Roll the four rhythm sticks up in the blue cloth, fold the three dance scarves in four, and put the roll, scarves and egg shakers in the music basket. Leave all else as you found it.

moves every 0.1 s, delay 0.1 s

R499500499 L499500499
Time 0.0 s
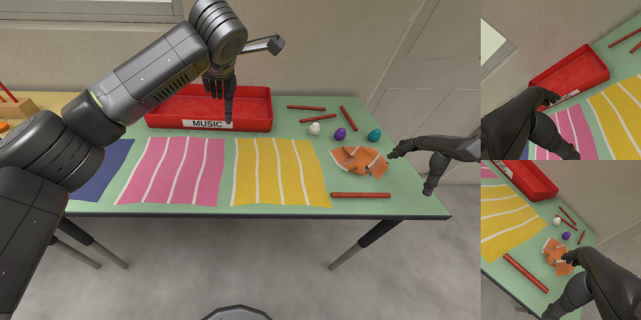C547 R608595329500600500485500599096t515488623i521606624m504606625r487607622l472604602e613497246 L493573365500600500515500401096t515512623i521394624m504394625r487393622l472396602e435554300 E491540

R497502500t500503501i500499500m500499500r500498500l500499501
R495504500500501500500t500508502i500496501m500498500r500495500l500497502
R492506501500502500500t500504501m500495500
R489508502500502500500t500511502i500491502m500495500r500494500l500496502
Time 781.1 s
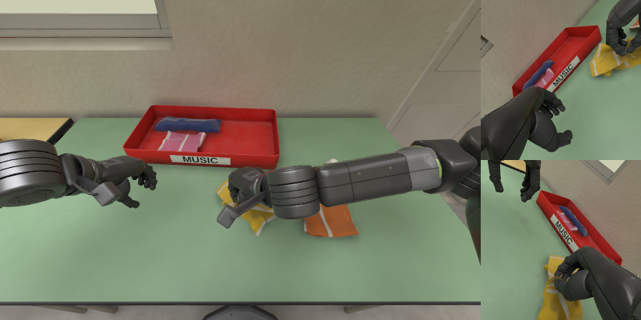C547 R501611315491600504451492587000t515544622i521558625m504557624r488553622l472555609e596559300 L443602315501600500467500406038t515479624i521427626m504427625r488427622l473424609e367554251 E500540

R504497500
hold
hold
hold
R504498502500501500500
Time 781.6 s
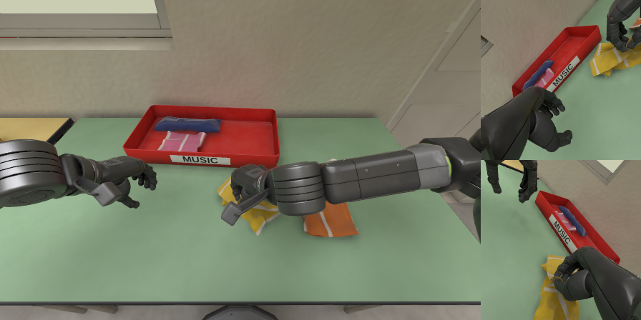C547 R502609316491600504451492587000t515544622i521558625m504556624r488553622l472555609e598557299 L443602315501600500467500406038t515479624i521427626m504427625r488427622l473424609e367554251 E500540

R509495505500502500500
R514493508500503500500
R516493509500504500500
R519492510501505499500
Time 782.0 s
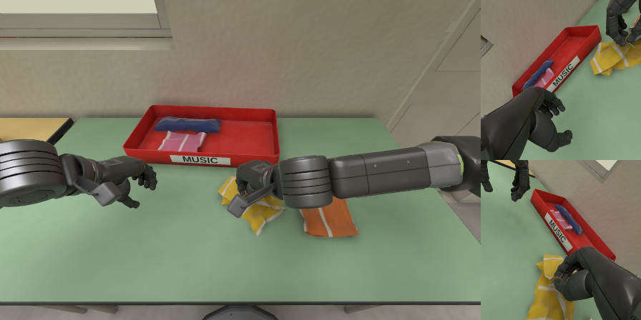C547 R506607318492600504453493588000t515544622i521558625m504556624r488553622l472555609e601556298 L443602315501600500467500406038t515479624i521427626m504427625r488427622l473424609e367554251 E500540

R520491511501505499500
R521491511500505499500
R521492511500504499500
R521494511500504499500e514492489
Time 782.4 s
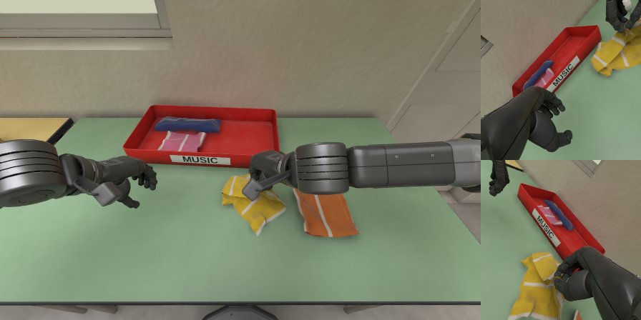C547 R514603323493600505460492591000t515544622i521557625m504556624r488553622l472555609e606554294 L443602315501600500467500406038t515479624i521427626m504427625r488427622l473424609e367554251 E500540

R522494511500504499500
R522494510500504499500
R523494510501504499500
R523495510501504499500
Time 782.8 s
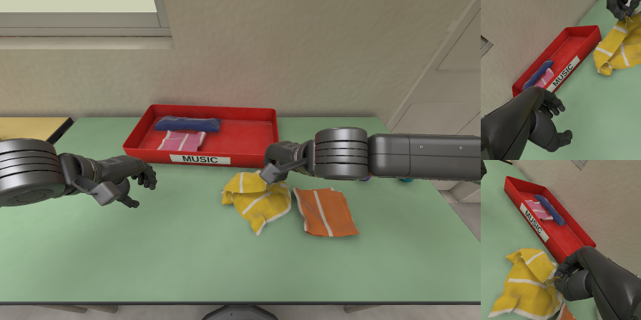C547 R523600327495600506464493593000t515544622i521557625m504556624r488553622l472555609e612551289 L443602315501600500467500406038t515479624i521427626m504427625r488427622l473424609e367554250 E500540

R523495510500504499500
R522495510500504499500
R522496510500504499500
R521496509501503499500
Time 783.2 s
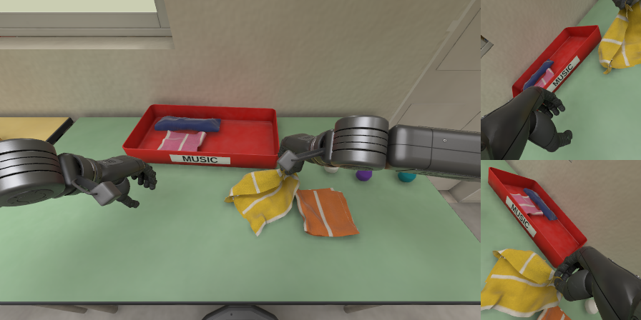C547 R533598332496600506470493595000t515544622i521557625m504556624r488553622l472555609e619551282 L443602315501600500467500406038t515479624i521427626m504427625r488427622l473424609e367554250 E500540

R520497508501503499500
R516498506
R512499504500502499500e506496493
R507500502
